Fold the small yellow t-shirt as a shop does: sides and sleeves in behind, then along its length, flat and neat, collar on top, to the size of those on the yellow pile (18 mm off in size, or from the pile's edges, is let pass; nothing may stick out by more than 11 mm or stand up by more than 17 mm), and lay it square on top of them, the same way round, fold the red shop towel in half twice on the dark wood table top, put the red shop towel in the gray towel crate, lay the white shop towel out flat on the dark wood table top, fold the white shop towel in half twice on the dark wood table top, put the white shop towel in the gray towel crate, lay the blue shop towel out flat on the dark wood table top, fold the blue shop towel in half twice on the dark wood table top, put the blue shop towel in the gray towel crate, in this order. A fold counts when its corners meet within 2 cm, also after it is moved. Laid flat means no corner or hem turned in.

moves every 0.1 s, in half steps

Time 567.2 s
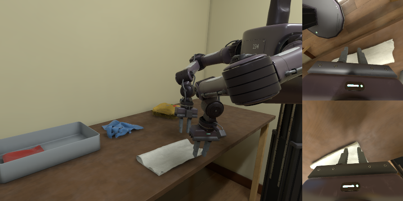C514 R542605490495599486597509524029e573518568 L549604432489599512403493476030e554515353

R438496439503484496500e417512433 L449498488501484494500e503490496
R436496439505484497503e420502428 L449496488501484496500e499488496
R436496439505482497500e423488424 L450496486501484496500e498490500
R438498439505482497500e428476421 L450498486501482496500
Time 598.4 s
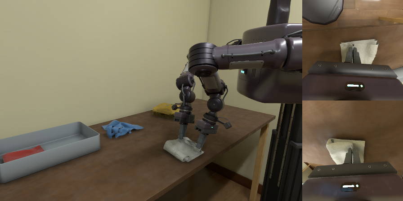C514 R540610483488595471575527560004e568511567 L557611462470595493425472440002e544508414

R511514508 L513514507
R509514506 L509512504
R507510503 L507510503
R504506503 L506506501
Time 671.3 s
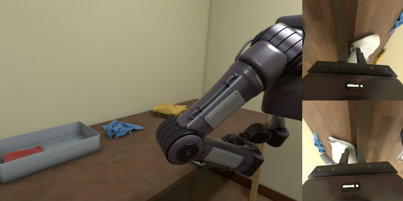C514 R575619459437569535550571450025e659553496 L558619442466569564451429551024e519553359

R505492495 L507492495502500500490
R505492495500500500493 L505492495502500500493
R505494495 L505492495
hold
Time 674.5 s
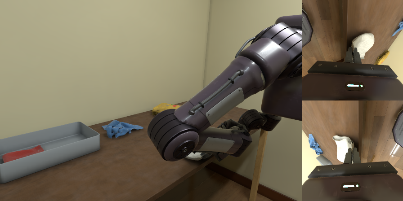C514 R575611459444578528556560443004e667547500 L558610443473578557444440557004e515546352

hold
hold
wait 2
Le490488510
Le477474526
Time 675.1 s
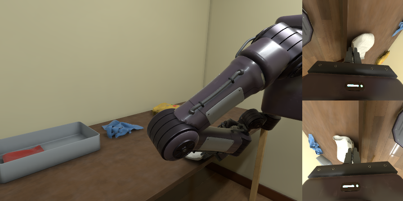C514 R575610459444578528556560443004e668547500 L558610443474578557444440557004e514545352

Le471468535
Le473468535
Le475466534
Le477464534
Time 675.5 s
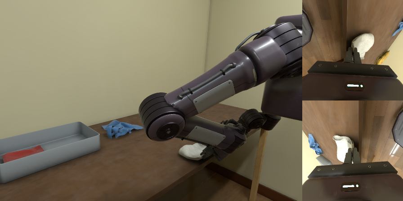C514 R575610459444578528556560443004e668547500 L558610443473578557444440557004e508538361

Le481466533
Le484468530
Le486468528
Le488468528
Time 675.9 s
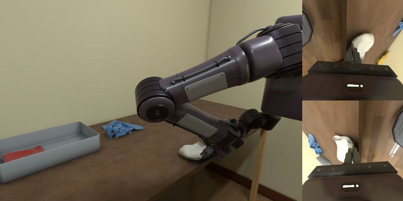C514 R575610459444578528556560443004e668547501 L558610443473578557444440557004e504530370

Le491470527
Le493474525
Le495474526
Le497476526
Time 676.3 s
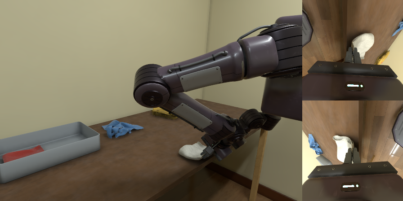C514 R575610459444578528556560443004e668547501 L558610443473578557444440557004e502523378

Le499476526
Le499478524
Le499478526
Re497498504 Le503480529
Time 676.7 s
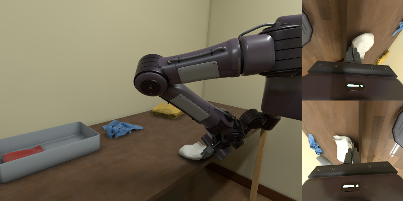C514 R575610459444578528556560443004e668547500 L558610443474578557444440557004e503517386

Re485486515
Re471474525 Le500498502
Re466466528
Re466464528
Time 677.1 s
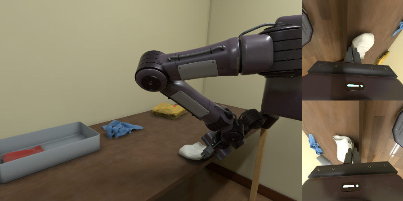C514 R575610459444578528556560443004e661542505 L558610443473578557444440557004e503515389

Re467466524
Re468468520
Re470468517
Re473468515
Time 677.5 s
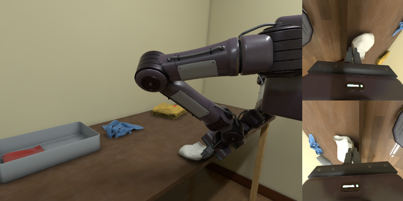C514 R575610459444578528556560443004e653534511 L558610443473578557444440557004e503515389

Re473470513
R503500496e473470511
Re474474507
Re477476506
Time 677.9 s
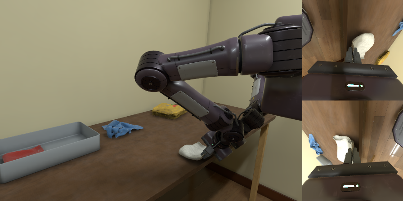C514 R575610459444578528556560443004e645526513 L558610443473578557444440557004e503515389

Re475476505
Re475478503
Re475480501
Re472480499
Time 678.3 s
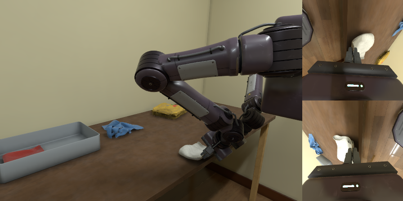C514 R575610459444578528556560443004e637520514 L558610443473578557444440557004e503515389

Re469478500
R500494502498500498500 L498494502498500498500
R493484505497500495500e549520509 L495484507495500495500
R488472512493500495500e574534506 L489470514493502493500
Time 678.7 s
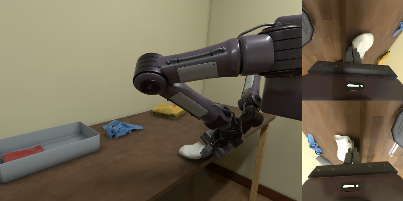C514 R574609460445579526557559442004e638520514 L557609444475579555443442558004e502518382

R480462517489500492500e567538499 L482460519491502492500e498538426
R479456524490500490500e544536494 L475456522490500490500e504526460
R478452530490500488500e509516496 L473452523488498489500
R476450530488500488500e488494500 L471450525486500489500
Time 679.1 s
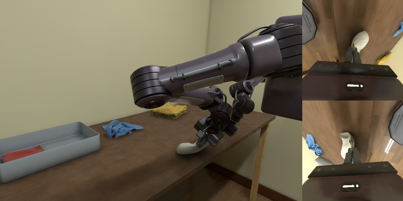C514 R569600464451585519561550438004e648526514 L553599449482585550439451562004e502523372

R474448528488500488500e477476504 L473448525486500489500
R477448526490500488500e475466505 L475448524488500489500
R477446524492500488500e473452511 L475448524489500492500
R475446524492500490500e475436512 L475448526491500492500
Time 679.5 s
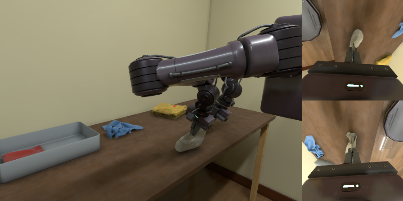C514 R564588471459590512565539434004e643519515 L546588454489590542435461566004e500516376

R473448525491500492500e478426510 L477448526491500492500e493448515
R475448526493500493500e482424507 L477448526491500492500e492430519
R475446526493500493500e485434503 L475446526491500492500e497434516
R475446526491500492500e488438500 L477446524493500493500e500440512
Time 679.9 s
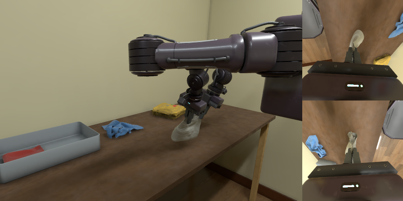C514 R557577477464593507567531432004e639503517 L541577460494593536433470568004e499504379

R477446524493500495500e490446498 L477444524495500495500e504444511
R477444522495500495500e491454496 L475444524495500495500e505442507
R477444522e489450492 L477444524e506450509
R478448520498500498500e491456492 L479448522498500498500e506462509
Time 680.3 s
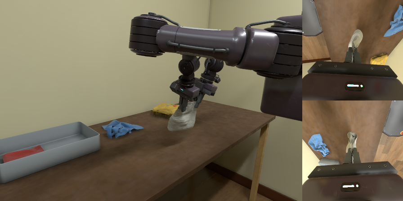C514 R552565482468595503568526431004e638491516 L535565466497595533432474569004e500491380

R482458517498500498500e493468495 L485460515e507464505
R490472510e495476495 L490472510498500500500e507468505
R497486504 Le505484507
hold
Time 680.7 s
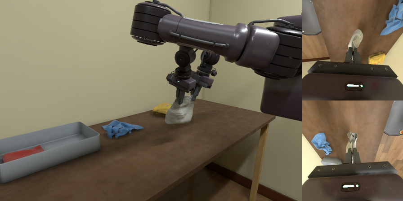C514 R549559485469595503568525431004e637485515 L532559469498595532432475569004e501485381

hold
L500498498
L500498498
B501501500
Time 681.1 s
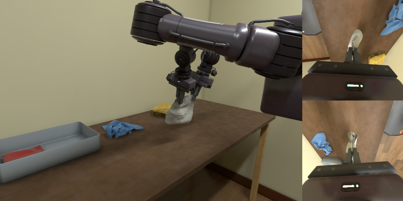C514 R549559485469595503568525431004e637485515 L532559469498595532432475569004e501485381

B504505500
B510511501
B516518502
B521525502
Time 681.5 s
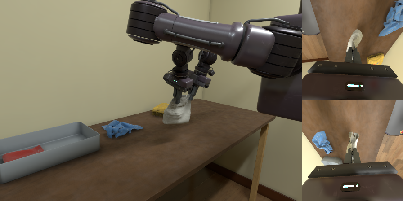C514 R544559485468595503568525431004e630486515 L527558469497595532432475569004e496485381

B526532502
L497500495500500498500 B531537502
B535541503
L503498496 B537545503
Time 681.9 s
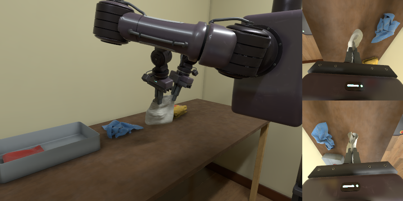C514 R522559482468595503569525431004e609486513 L505559466498595532431476568004e475485378

B540548503
B542551503
B544552504
B544553504
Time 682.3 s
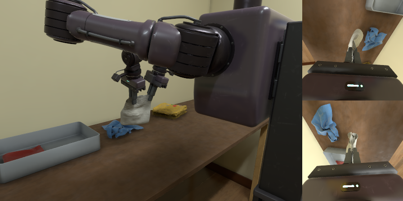C514 R493559479468595502569525432004e579485511 L476559463498595532431476568004e447485374

B544553504
B543552503
B542550503
B539547503
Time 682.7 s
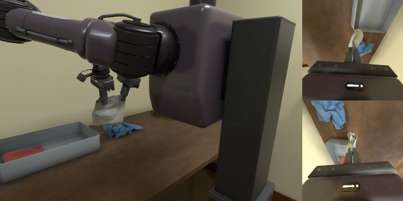C514 R462559475469595502570525433004e549485508 L445559458498595532430476567004e417485370

B536543503
B533539503
B529534503
B523528502
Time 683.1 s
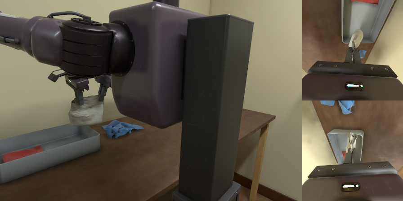C514 R438559472469595502571525434004e525485506 L422559455497595532429476566004e394485367

B518522501
B513516501
B507509501
hold
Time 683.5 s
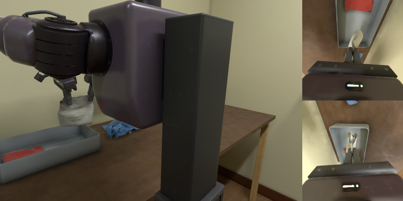C514 R428559471469595502571525434004e515485504 L412559454497595532429476566004e385485365

hold
hold
hold
hold
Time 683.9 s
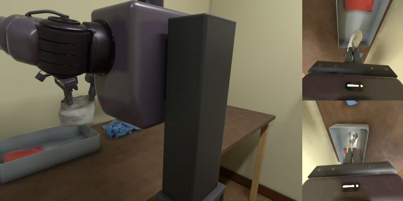C514 R429559471468595502571525434004e515485504 L413559454497595532429476566004e385485365

hold
hold
hold
hold
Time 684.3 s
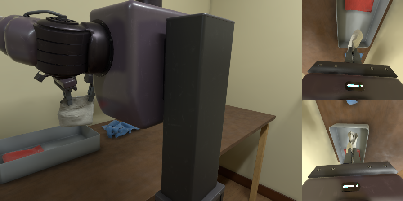C514 R428559471469595501571525434004e515485504 L412559454497595532429476566004e385485365

hold
R498500500 L498500500
R482502509 L480502508
R462506519 L460506519
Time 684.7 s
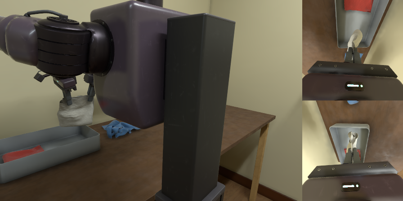C514 R427559472468595502571525434004e514486504 L411559455497595532429476566004e385485365

R439514529500502500500 L439514531500502500500
R426520537500504500500 L423520538500504500500
R425522539 L423522538
R432522534500502502500 L430522533500502500500
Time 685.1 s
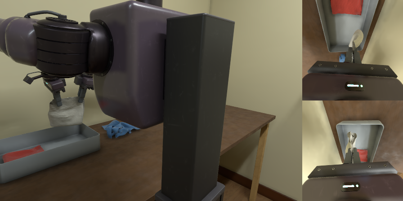C514 R412563479469595502570524433004e503488500 L395563463498595531430477568004e385488368

R443524530500502502500 L441522529e506506530
R452524525500504500500 L450524525500502502500
R464526519 L461526521502504502500
R473528515 L473530515
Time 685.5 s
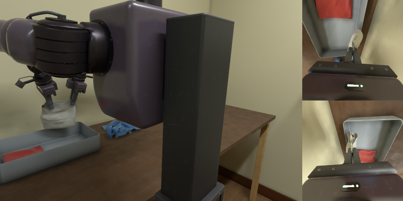C514 R400569485469595502569524431004e494491496 L383569469498595531432476569004e386490373

R482530511500502502500e480514488 L484530511
R493534507e483516491 L493532507
R499536504e487522493 L497536504
R500540502e489520494 L500540502
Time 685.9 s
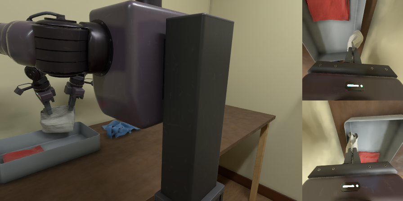C514 R397577487468595502568524431004e492495495 L380577471498595532432475569004e387494376

R500540502e489524494 L500540502
R502538500e487524491 L500538500
R507532495 L505534495
R510528490 L512528490
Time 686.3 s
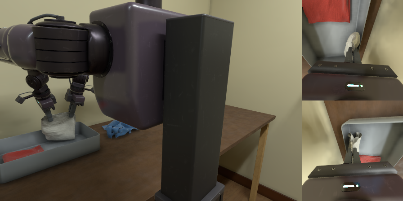C514 R397586487468595502568524431004e491499494 L380586471498595532432476569004e387498377

R517524485 L518524483
R523522478 L523522478
R525524476 L523524476498502500500
R525526478498500498500 L525526478
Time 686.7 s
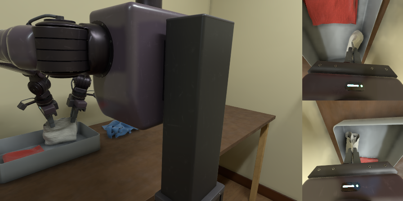C514 R401591483468595502568524430004e493502496 L384591467498595531432476570004e386501374

R525530478 L525528478496500497500
R525532476496500497500 L525530476497500495500e500508500
R527532475496500497500 L525532474497500495500
R527530475497500495500 L525530474496500497500
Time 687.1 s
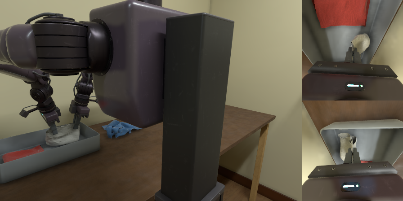C514 R406598478470595500568522430004e494505496 L389598462500596530432479570004e385503372

R527530475497500495500 L528530473496500497500
R525528476494500497500 L525530474495500495500
R525528476494500497500 L523530476495500495500
R523528476495500495500 L523528478495500495500
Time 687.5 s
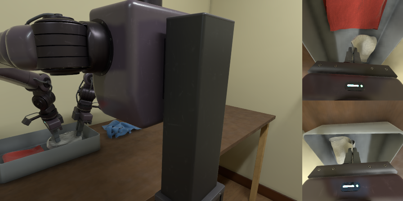C514 R411605473473596497569517430004e495509497 L394605457503596526431483571004e385507371

R523528478495500495500 L523526478
R523524478497500495500 L523524478496500497500
R520520481497500495500 L520520481495500495500
R515514487 L515514487
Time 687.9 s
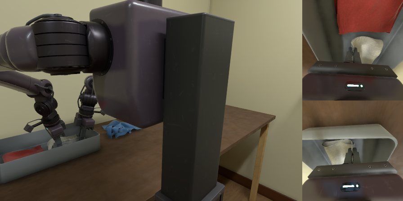C514 R415611469476597495569513429004e495512496 L398611452506597524431487571004e385510370

R509506494
hold
hold
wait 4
L500498498
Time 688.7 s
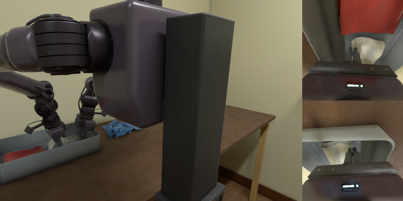C514 R416612468477597494569513429004e496513496 L399612452506597523431488571004e385510369

hold
hold
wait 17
R505502497 L505502497
R507504493 L507504493500500502500
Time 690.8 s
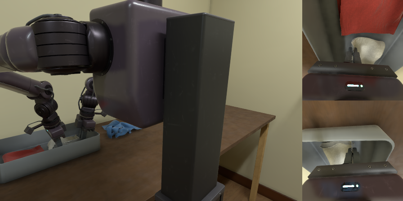C514 R416612468477597494569512429004e496513496 L399612451506597523431487571004e385510369

R510506492502500502500 L510506490502500502500
R510506492 L510504492
hold
L502500498
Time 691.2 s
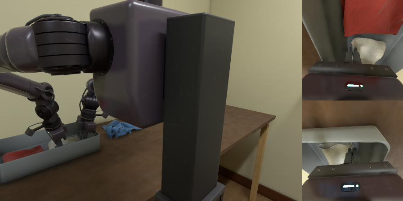C514 R417613466475597495569514429004e496514497 L400613450505597524431486571004e385511368

hold
hold
R505498497500500500510 L505498497500500500510
R507498495500500500518 L507498495500500500519
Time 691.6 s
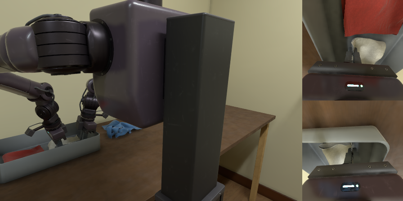C514 R418613466475597495569514429005e497514497 L401613450505597524431486571004e385511368

R507498495 L507498493498500500500
R507498495498500498522 L507498493498500500530
R507496493 L507496493498500498500
R505496495498500500500
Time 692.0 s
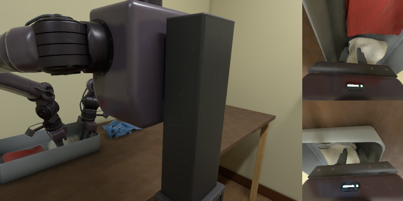C514 R419613465477597494569513429034e497514497 L402613448507597523431488571034e385511367

R505498497 L505498497
hold
L502498498
hold
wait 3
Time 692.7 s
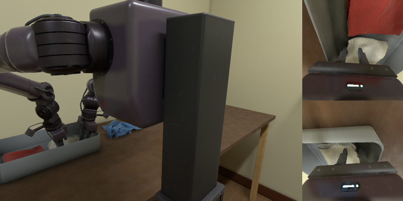C514 R419613465476597494569512429034e497514497 L402613448507597523431488571034e385511367

R505496497 L505498497498500500500
R507494493498500498500 L507494495
R508490491497500495500 L509488494496500497500
R510484492495500495500 L510486490495500495500
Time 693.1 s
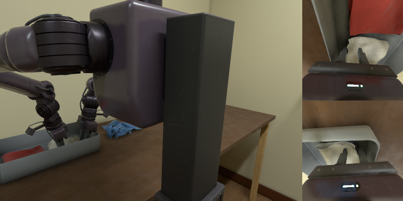C514 R420612464478597493570510429034e497513497 L403612447508597522431490571034e385510367

R509480494495500495500 L510482492495500495500
R507478495495500495500 L507478493495500495500
R505472497e496482501 L503472496e499482506
R502466500498500498503e496480501 L500466500498500498500
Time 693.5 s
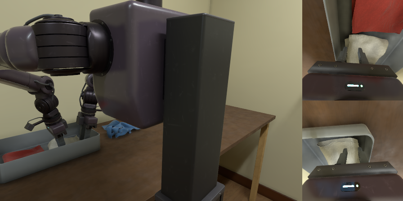C514 R421606463481598489570505429034e497511498 L404606446511598518430494571034e384508367

R501460504498500498500e498480502 L498458500498500498500
R501456506498500500505e503478505 L496454501498500498504
R498454508498500500500e500480502 L493454503
R496454509496500497509e496476499 L491454502496500499508
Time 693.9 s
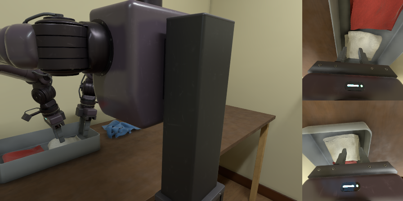C514 R420596464483598488570503429043e498506499 L402596447513598517430496571042e384502366

R494456511e492480498 L485456503496500497500
R489458512496500497500e488482498 L481458502496500497500
R490464510 L481464502498500498500
R493472507498500498500 L487472504498500498500
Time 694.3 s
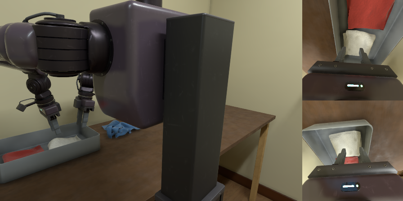C514 R418589467484598486570501429043e497501499 L398588447515598515430499571042e384498366

R499486504 L494486501
L500494500500500500503
L502500498
hold
hold
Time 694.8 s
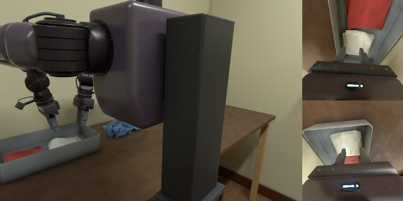C514 R418587467485598485570500428043e497500498 L397587448515598515430500571043e384498366

L502500498500500500503
hold
L502498498
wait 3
B501498498
